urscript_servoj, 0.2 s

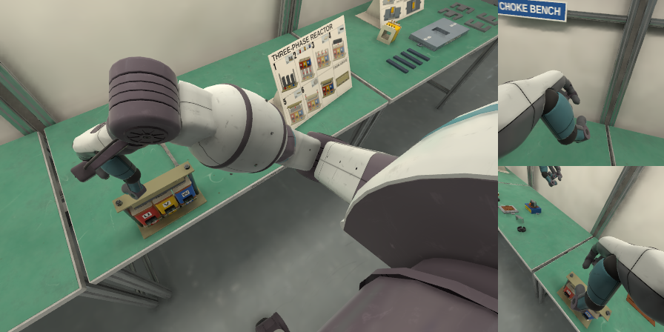R joints 50 25 -42 139 36 -102 49, 471 34 1078, -7 17 -98, 92 40 0, 26, tips 24 26 133, 25 90 135, 9 54 92. L joints 100 83 -98 103 36 -14 99, 758 480 1145, 52 -52 -67, -84 -44 -32, 18, tips 24 -31 134, 25 -86 135, 8 -54 93. Torso joints 535. Base. Camera 128 -41 1500, 45 -32 -83, -58 -82 0
servoj([0.8661, 0.4437, -0.7395, 2.4298, 0.6327, -1.7816, 0.8514]) # right
rq_move(199) # right
set_thumb([0.024, 0.026, 0.133]) # right
set_index([0.025, 0.090, 0.135]) # right
set_middle([0.009, 0.054, 0.092]) # right
servoj([1.7388, 1.4458, -1.7042, 1.8039, 0.6284, -0.2417, 1.7300]) # left
rq_move(217) # left
set_thumb([0.024, -0.031, 0.134]) # left
set_index([0.025, -0.086, 0.135]) # left
set_middle([0.008, -0.054, 0.093]) # left
set_torso([0.535])
set_base([0.000, 0.000, 0.0000])

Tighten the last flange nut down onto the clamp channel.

halt
